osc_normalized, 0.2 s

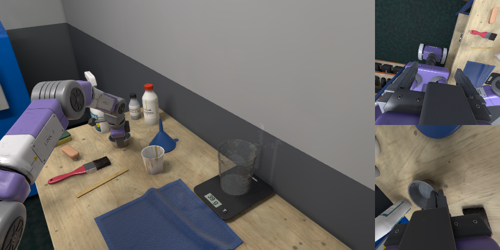R 541 -582 35, 35 -12 -93, -87 32 -37, 7. L 361 -45 453, 0 0 -100, 0 -100 0, 94. Camera -407 -296 657, 72 -47 -50, -56 -83 -3

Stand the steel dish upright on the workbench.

[0.000, 0.000, 0.000, 0.000, 0.000, 0.000, 0.45, 0.000, 0.000, 0.000, 0.000, 0.000, 0.000, -1.00]
